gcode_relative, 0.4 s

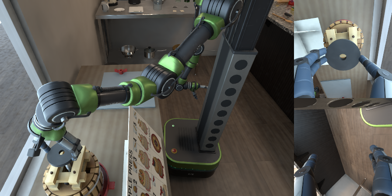R -73 -234 588, -75 -13 -64, 65 -7 -75, 126, tips 0 -75 146, 12 74 147, -12 74 147. L 601 699 1096, 0 -1 -100, 100 -10 0, 77, tips 0 48 145, 12 -47 146, -12 -46 147. Base. Camera 310 998 1604, 6 -74 -67, -100 -7 0

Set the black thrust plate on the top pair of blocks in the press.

T2 G91 G1 X0.0 Y0.7 Z-0.4 A0.1 B0.1 C0.4 S62.4
